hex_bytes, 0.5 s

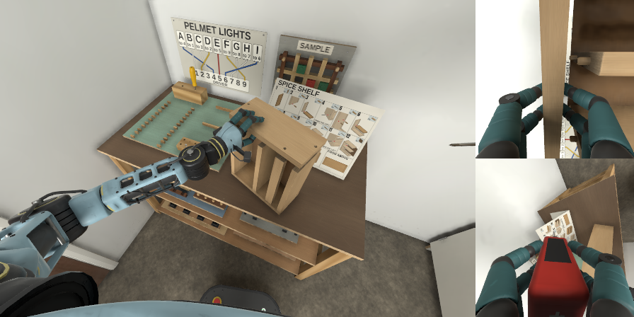R 438 190 179, 8 78 62, -72 48 -50, 33, tips 20 -23 130, 19 26 130, -19 23 130, -19 -25 131. L 52 381 438, 73 -3 69, 1 100 2, 10, tips 18 13 129, 19 -14 130, -19 -14 130, -19 12 130. Base. Head 8 52. Camera 697, 0 79 62, 100 0 0

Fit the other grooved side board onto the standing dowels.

800800800800800800D5280080080080080080080080080080080080080A8907F98237E67A5FFF800800800800800800800800800800800800800800800800800
